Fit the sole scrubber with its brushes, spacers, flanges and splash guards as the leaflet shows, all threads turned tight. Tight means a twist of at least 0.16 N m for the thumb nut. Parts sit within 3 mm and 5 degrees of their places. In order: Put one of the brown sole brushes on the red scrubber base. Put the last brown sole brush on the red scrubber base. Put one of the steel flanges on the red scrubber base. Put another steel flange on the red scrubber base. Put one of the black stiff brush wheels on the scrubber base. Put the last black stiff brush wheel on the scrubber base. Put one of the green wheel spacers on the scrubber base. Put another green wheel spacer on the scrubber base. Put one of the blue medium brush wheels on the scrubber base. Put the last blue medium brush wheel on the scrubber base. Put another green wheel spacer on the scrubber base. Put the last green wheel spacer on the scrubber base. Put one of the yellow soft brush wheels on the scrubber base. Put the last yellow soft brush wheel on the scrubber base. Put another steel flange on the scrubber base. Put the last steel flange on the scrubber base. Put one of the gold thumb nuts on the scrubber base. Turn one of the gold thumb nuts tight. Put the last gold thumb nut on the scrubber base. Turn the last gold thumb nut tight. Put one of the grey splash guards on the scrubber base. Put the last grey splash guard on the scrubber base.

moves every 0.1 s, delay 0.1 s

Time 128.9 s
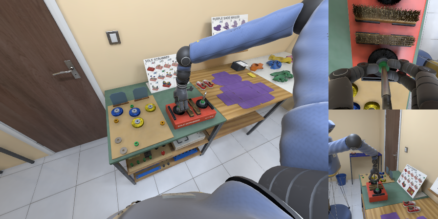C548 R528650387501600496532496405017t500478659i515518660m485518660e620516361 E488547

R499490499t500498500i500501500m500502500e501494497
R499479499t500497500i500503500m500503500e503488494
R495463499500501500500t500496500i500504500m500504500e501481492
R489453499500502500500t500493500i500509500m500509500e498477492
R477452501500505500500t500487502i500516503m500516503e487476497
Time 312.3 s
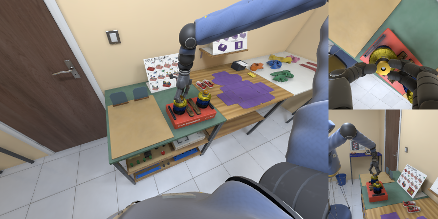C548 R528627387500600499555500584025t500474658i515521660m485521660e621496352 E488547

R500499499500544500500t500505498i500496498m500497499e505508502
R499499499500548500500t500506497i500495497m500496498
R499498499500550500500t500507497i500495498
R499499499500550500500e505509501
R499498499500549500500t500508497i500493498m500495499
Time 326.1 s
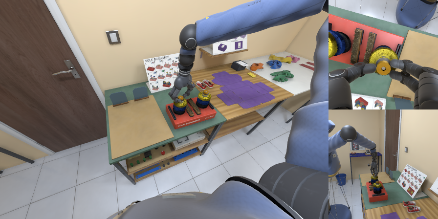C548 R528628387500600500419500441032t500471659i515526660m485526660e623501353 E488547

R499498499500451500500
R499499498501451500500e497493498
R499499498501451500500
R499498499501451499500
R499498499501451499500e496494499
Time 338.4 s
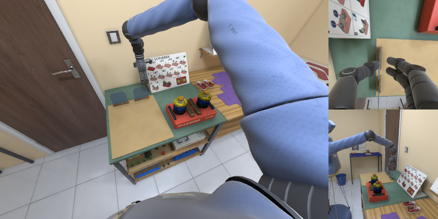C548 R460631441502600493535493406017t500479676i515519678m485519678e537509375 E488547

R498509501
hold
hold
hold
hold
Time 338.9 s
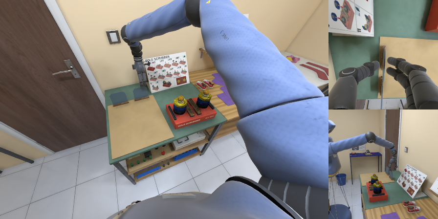C548 R457635443502600494535493407018t500479676i515520678m485520678e534513375 E488547

R500500498499500499500
R501501497498499499500
R501502497498499499500
R501502497498499499500
R500503497
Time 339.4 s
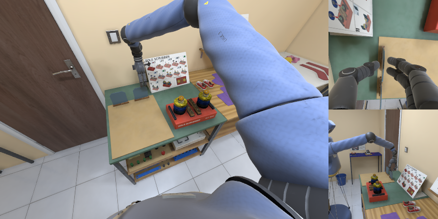C548 R458636443503600491536491407018t500479676i515520678m485520678e532514375 E488547

R499504498
R499505499
R500504498
R500504498
R499504498
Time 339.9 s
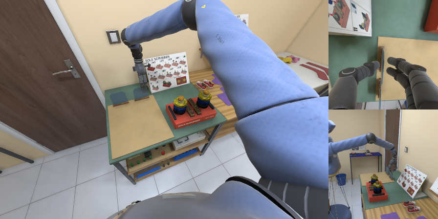C548 R458639442503599490536490407018t500479676i515520678m485520678e531516376 E488547

R499504499
R499504499
R500505498
R500504498
R500502499
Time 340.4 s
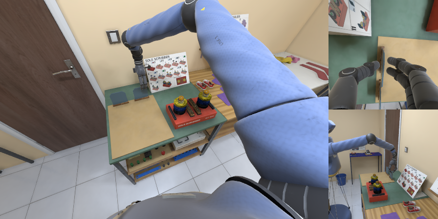C548 R458642442503599490536490407018t500479676i515520678m485520678e531517376 E488547

hold
hold
hold
Rt500504500i500496500m500496500
hold
Rt500504500i500496500m500496500
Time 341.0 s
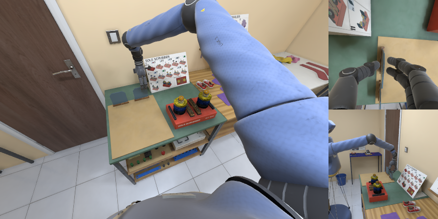C548 R458643442503599490536490407016t500481676i515518678m485518678e531518376 E488547

Rt500504500i500496500m500496500
Rt500504500i500496500m500496500
Rt500504500i500496500m500496500
Rt500504500i500496500m500496500
Rt500504500i500496500m500496500
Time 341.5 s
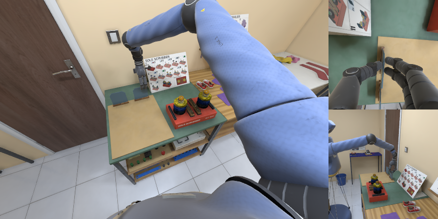C548 R458643442503599490536490407004t500487676i515513678m485513678e531518376 E488547

Rt500499500i500495500m500495500
Rt500503499i500498499m500498499
Rt500510495i500493496m500493496
Rt500519491i500489494m500489494
R499496498t500519490i500487494m500487494
R499490498
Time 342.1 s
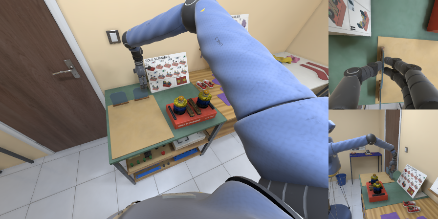C548 R458643442503599490536490407000t500489676i515510677m485510677e531518376 E488547

R500484498t500517492
R500479499
R506472498500499500500
R515463496500498500500
R527459493500496500500
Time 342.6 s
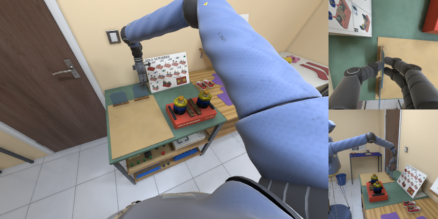C548 R459635442503600491537490408000t500489676i515510677m485510677e533513375 E488547

R538461491501494500500
R545467490501490501500
R549472489502486501500e547471490
R549476489502483501500e548475489
R547479489502482502500e553488492
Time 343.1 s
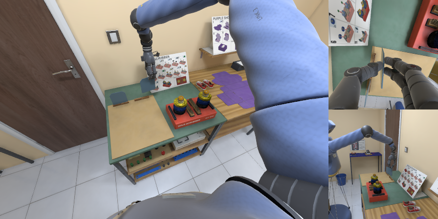C548 R482616437503600495553494415000t500489676i515510677m485510677e560493369 E488547

R546483490502481502500e554494492
R547484491502480502500e551491488
R546485490502480502500
R546485489502481503500e555500487
R546485489502481503500e556504486
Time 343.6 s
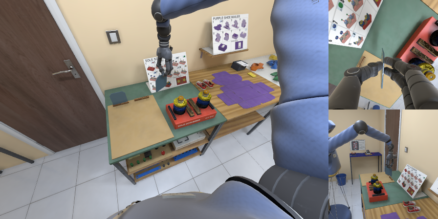C548 R504608433500600499577500436000t500489676i515510677m485510677e584488363 E488547

R547486491502481503500
R546486491501481503500
R546486490501481503500e551510483
R546486490501480503500e550513482
R547487490500480503500
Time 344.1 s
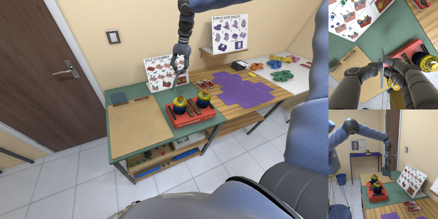C548 R528601428493600502594507467000t500489676i515510677m485510677e613489352 E488547

R547486490500481503500
R546485490500481503500
R547486490499481503500
R548486490499481503500e529501477
R549487490499481503500e527500476
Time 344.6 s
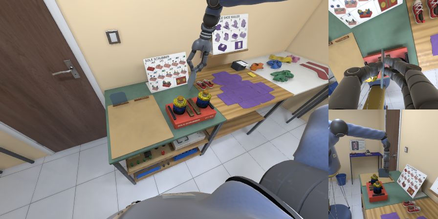C548 R553595424486599499599514502000t500489676i515510677m485510677e634491339 E488547

R552488489499483503500e525501477
R554491489499487502500e524503479
R554496490499490501500e523506481
R547506491499493500500e520510486
R534519493e515514493
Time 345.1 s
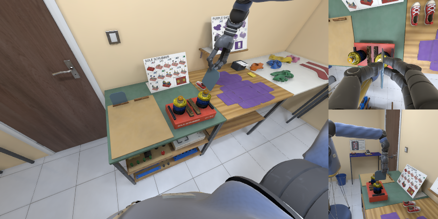C548 R584591418481598493593520530000t500489676i515510677m485510677e651493324 E488547

R519532495e511518500
R507545497e507522507
R500550499e508531511
R499548499500500500500e509535511
R500538499e509532508
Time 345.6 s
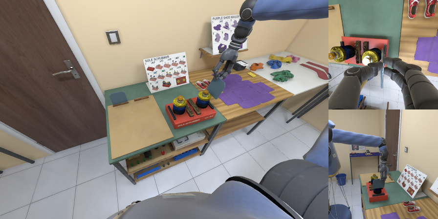C548 R591609416482598492593519531000t500489676i515510677m485510677e655502325 E488547

R499524498e508528506
R499512498501500500500e506521504
hold
R499499499
hold
